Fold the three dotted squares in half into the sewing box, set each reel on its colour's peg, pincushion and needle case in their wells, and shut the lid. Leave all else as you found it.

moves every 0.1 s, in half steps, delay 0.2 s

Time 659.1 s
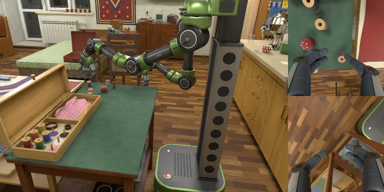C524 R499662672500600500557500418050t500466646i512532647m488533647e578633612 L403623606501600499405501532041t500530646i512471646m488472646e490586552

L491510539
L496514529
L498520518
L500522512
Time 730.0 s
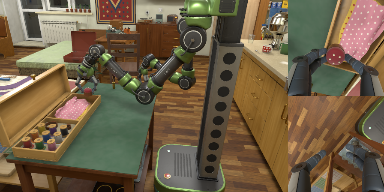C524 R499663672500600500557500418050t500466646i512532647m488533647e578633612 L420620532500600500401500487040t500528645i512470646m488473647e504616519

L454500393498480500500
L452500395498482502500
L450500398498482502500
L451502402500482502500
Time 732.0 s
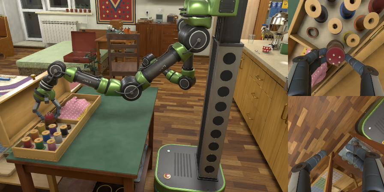C524 R499662672500600500557501418050t500466646i512532647m488533647e578633612 L388629475500600500409500459040t500528645i512470646m488473647e486599495

hold
hold
L502498502
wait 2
L504504501
L504510501
L504516501
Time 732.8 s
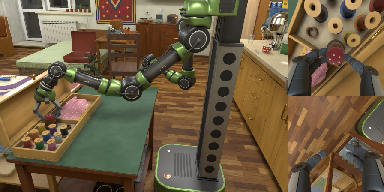C524 R499662672500600500557501418050t500466646i512532647m488533647e578633612 L388629475500600500409500459040t500528645i512470646m488473647e486599495

L504516501
L502516502
L502516500
L502514500
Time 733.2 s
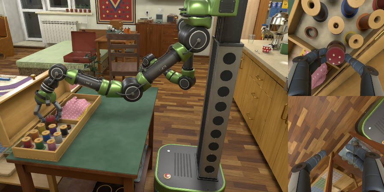C524 R499662672500600500557501418050t500466646i512532647m488533647e578633612 L389632475500600500409500459040t500528645i512470646m488473647e487600495

L502512500
L502510500
L502508502
hold
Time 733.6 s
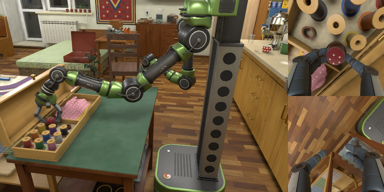C524 R499662672500600500557501418050t500466646i512532647m488533647e578633612 L388635475500600500409500459040t500528645i512470646m488473647e487601495

hold
L502500500
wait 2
Lt500495499i500505499m500505499
Lt500501500i500501500m500501500
Lt500502500i500498500m500498500
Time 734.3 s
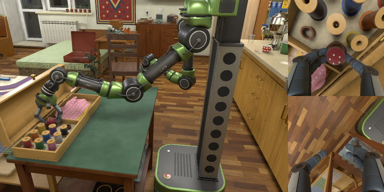C524 R499662672500600500557501418050t500466646i512532647m488533647e578633612 L389635475500600500409500459040t500528645i512470646m488473647e487601495

Lt500502500i500497500m500497500
Lt500503500i500496500m500495500
Lt500505500i500496500m500492500
Lt500504500i500498500m500494500
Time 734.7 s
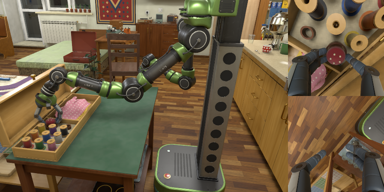C524 R499662672500600500557500418050t500466646i512532647m488533647e578633612 L388635475500600500409500459044t500531646i512468647m488472646e487601495

hold
Lm500496500
hold
Lm500496501
Lm500495501
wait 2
L504482503
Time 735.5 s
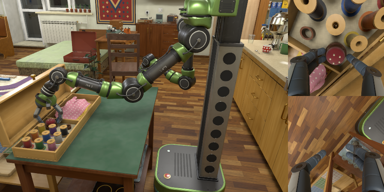C524 R499662672500600500557501418050t500466646i512532647m488533647e578633612 L388636475500600500409500459052t500535645i512465647m488467647e487601495

L504464503m500495500
L504446503
L504440503m500498500
L514442512500502500500m500502500
L523448525500504500500i500501500m500503500
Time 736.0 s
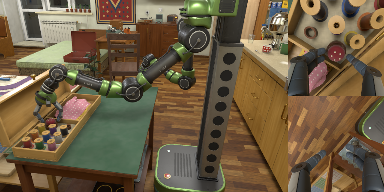C524 R499662672500600500557501418050t500466646i512532647m488533647e578633612 L389630475500600500409500459054t500535645i512465647m488463647e486600495

L536458544500506500500t500496500i500503500
L546466557500510500500t500499500i500501500m500503500
L549476566500512500500t500497500i500502500
L550484572500512498500t500499500i500501500m500501500
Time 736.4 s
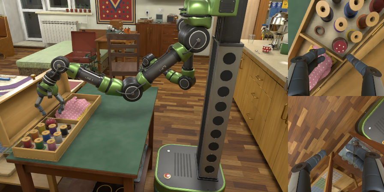C524 R499662672500600500557501418050t500466646i512532647m488533647e578633612 L393622480500600500408500461051t500534646i512467647m488465647e488602498

L551490578500512498500t500501500m500501500
L551492584500512498500t500499500
L554494592500514500500i500501500m500502500
L555494596500514500500i500502500m500503500
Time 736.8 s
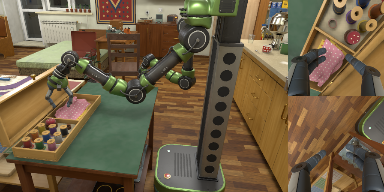C524 R499662672500600500557501418050t500466646i512533647m488533647e578633612 L400619491500600500406500467049t500533646i512468647m488466647e491606502

L556496602502516500500t500497499i500503499
L556496606502516498500t500498500i500502500m500503500
L554496608502516498500t500497500i500502500
L553496610500516498500t500499501m500502500
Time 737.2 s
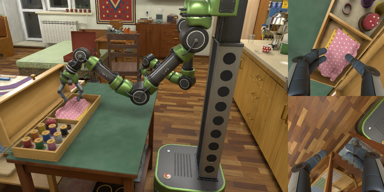C524 R499662672500600500557500418050t500466646i512532647m488533647e578633612 L410618509499600500403499476045t500531645i512470646m488469647e499613510

L553496610500516500500t500497500i500503500m500503500
L551496610500518500500t500499500i500501500m500502500
L548498607502518500500i500501500
L544500605502518498500
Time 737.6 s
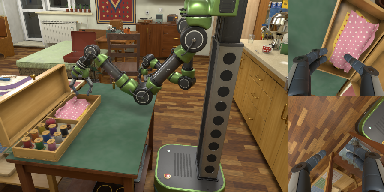C524 R499663672500600500557500418050t500466646i512532647m488533647e578633612 L419618528500600499401499485040t500529646i512472646m488471647e504616518

L540500606502520500500
L538500608500522500500i500501500m500501500
L539500612500524500500
L540502618500526500500t500499500i500500501
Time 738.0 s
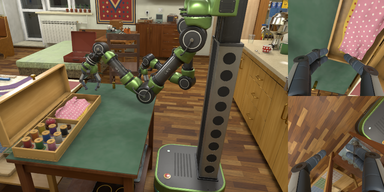C524 R499663672500600500557500418050t500466646i512532647m488533647e578633612 L426618546500600500400500496039t500529646i512472646m488472647e507617525

L540504622502526500500i500501500
L540506624502528500500
L538506624502530500500
L538506624500530500500t500499500m500501500
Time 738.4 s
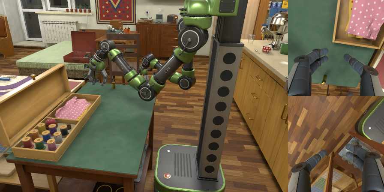C524 R499663672500600500557500418050t500466646i512532647m488533647e578633612 L432619566500600499401500511038t500528645i512472647m488473647e510616533

L536508620500530500500
L535510616500528500500
L532512609502526500500
L529512601502524500500i500501500
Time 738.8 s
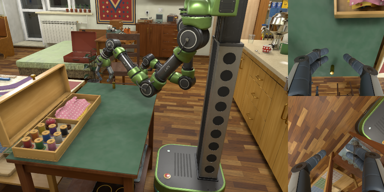C524 R499663672500600500557500418050t500466646i512533647m488533647e578633612 L438620587500600499404500528037t500527645i512473646m488473647e512614542

L528514589502520500500
L524512578502518500500
L520514562502514500500
L516516548
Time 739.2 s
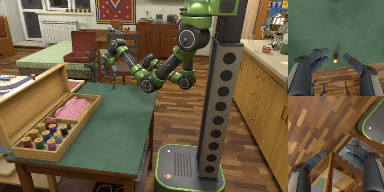C524 R499663672500600500557500418050t500466646i512532647m488533647e578633612 L443622603500600499408501540036t500527645i512474646m488474647e513612547

L513520535
L509526525
L508530515
L505528509
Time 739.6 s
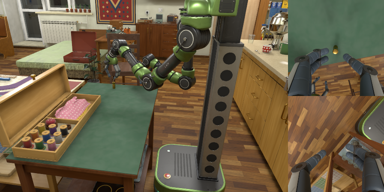C524 R499663672500600500557500418050t500466646i512532647m488533647e578633612 L445625612500600499411501546036t500527645i512474646m488474647e514610550

L504518503
L502510502
hold
hold
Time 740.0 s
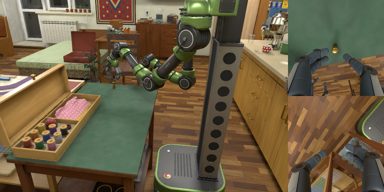C524 R499663672500600500557500418050t500466646i512532647m488533647e578633612 L446630615500600500411500546036t500527645i512474646m488474647e516611550

L502498498
hold
hold
hold
L501498496
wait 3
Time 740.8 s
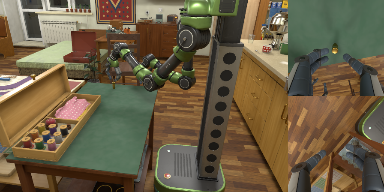C524 R499663672500600500557500418050t500466646i512532647m488533647e578633612 L446630615500600500411500546036t500527645i512474646m488474647e516611550

L502508498t500499500m500501500
L502518498
L501528496t500496499i500503499m500503499
L501532496t500498500i500503500m500503500
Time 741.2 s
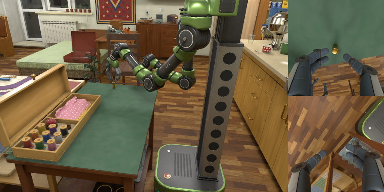C524 R499663672500600500557500418050t500466646i512532647m488533647e578633612 L446632615500600500411500546035t500526645i512474646m488474647e516612550

L499532496t500497500i500502500
L502528498t500500501i500501500
L502518498t500497499i500502499m500502499
L502508498t500501500i500501500m500501500
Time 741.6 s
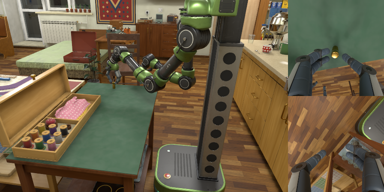C524 R499663672500600500557500418050t500466646i512532647m488533647e578633612 L446637614500600500411500546030t500524645i512476646m488477647e517613548

hold
Li500500501
Lm500499500
hold
Lt500495500i500505500m500505500
Lm500505500
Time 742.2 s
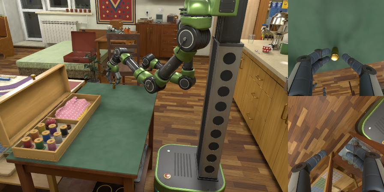C524 R499663672500600500557500418050t500466646i512532647m488533647e578633612 L446638614500600500411500546030t500524645i512477647m488477647e517614548

Li500505500
Lt500495500i500505500m500505500
Lt500495500i500505500m500505500
Li500505500m500505500
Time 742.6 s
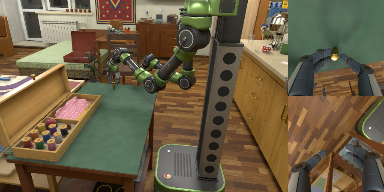C524 R499663672500600500557500418050t500466646i512532647m488533647e578633612 L446638614500600500411500546020t500519645i512482647m488482647e517614548

Lt500495500i500505500m500505500
Lt500501500i500500499m500505500
Lt500501500i500500499m500505500
Lm500502500
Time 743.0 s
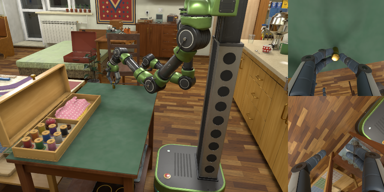C524 R499663672500600500557500418050t500466646i512532647m488533647e578633612 L446638614500600500411500546012t500515646i512485647m488487647e517614548

Lt500494498i500504499m500501499
Lt500490497i500507498m500502498
Lt500492498i500506499
Li500507498m500504498
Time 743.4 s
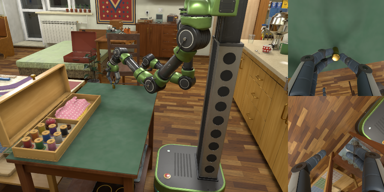C524 R499663672500600500557500418050t500466646i512532647m488533647e578633612 L446638614500600500411500546012t500516645i512485646m488489647e518614548

hold
hold
L502488498t500494498
L502476498
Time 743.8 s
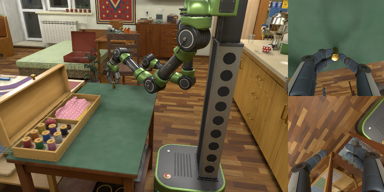C524 R499663672500600500557500418050t500466646i512532647m488533647e578633612 L446638614500600500411500546010t500514645i512485647m488489646e517614548

L501454494i500508498
L501440490i500508497
L497434478500498500500t500493497
L494440467500496500500i500508497m500505499
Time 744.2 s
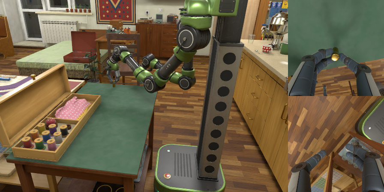C524 R499663672500600500557500418050t500466646i512532647m488533647e578633612 L446633614500600500411500546010t500514645i512485647m488489646e516612549

L487448449500490500500
L484456436500486500500
L480464424500482500500i500509497m500505498
L479472420500480500500
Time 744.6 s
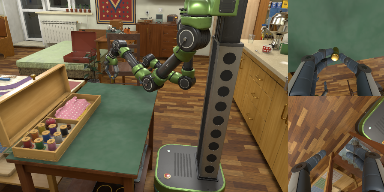C524 R499663672500600500557500418050t500466646i512532647m488533647e578633612 L444623607500600500409500542010t500514645i512485647m488489647e514612548

L481480418500480500500
L481484418498480500500t500492497
L483490416498482500500
L483492414498482500500
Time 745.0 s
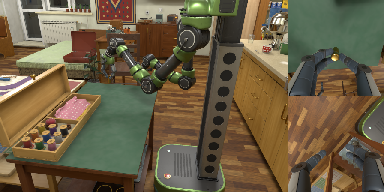C524 R499663672500600500557500418050t500466646i512532647m488533647e578633612 L441620593500600500405500531010t500514645i512485647m488489646e512613543

L482492410500482500500
L480492408500480500500
L479494404500480500500
L481496402500480500500
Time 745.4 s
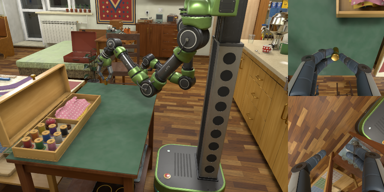C524 R499663672500600500557500418050t500466646i512532647m488533647e578633612 L437618579500600500402500520010t500514645i512485647m488489646e511615537

L481494400500480500500
L479494398500480500500
L479496398498480500500
L478498396498480500500
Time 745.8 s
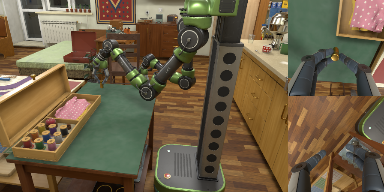C524 R499663672500600500557500418050t500466646i512532647m488533647e578633612 L433618562500600501400500509010t500514645i512485647m488489646e510617530

L479498398498480500500
L476496396500478500500i500510496
L476498394500478500500
L476498390500476500500
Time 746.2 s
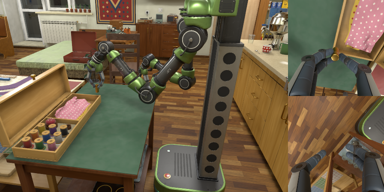C524 R499663672500600500557500418050t500466646i512532647m488533647e578633612 L429618545500600500400500497010t500514645i512486647m488489646e509618523

L473500385498474500500
L472500381498472500500
L470500375498472500500
L469500373500472500500
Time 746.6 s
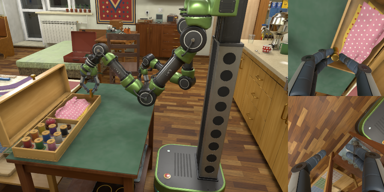C524 R499663672500600500557500418050t500466646i512532647m488533647e578633612 L425618526500600500402500482009t500514645i512486647m488490646e506618516

L467500371500472500500
L469502373500472500500
L470504379498472500500
L471504385498474502500
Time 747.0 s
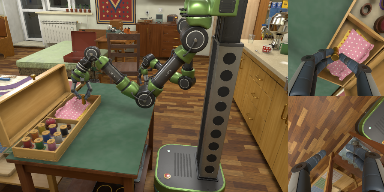C524 R499662672500600500557500418050t500466646i512532647m488533647e578633612 L420618507501600500405501468009t500514645i512486647m488490646e504616510

L472504395498478502500
L475504402498482502500
L479504418500486500500
L483506430500490500500
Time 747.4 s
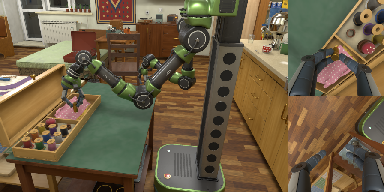C524 R499662672500600500557500418050t500466646i512532647m488533647e578633612 L414619487500600500411500454009t500514645i512486647m488490646e500614502

L485508446
L488514455
L492520467
L493522477
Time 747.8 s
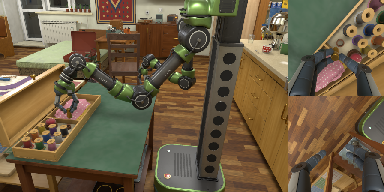C524 R499662672500600500557501418050t500466646i512532647m488533647e578633612 L411621475501600500414501449009t500514645i512486647m488490646e498611496

L496522486
L499520494
hold
hold
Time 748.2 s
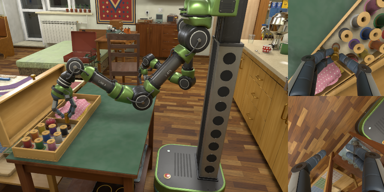C524 R499662672500600500557501418050t500466646i512532647m488533647e578633612 L410625472500600500414501449009t500514645i512486647m488490646e498612495

L502500500
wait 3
L502498502
L503498504t500493498i500511496m500504499
hold
hold
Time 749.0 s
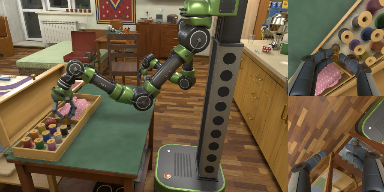C524 R499662672500600500557501418050t500466646i512532647m488533647e578633612 L410626472500600500414500449009t500514645i512486647m488490646e499612495

hold
L500504500
L500510500
L500514500
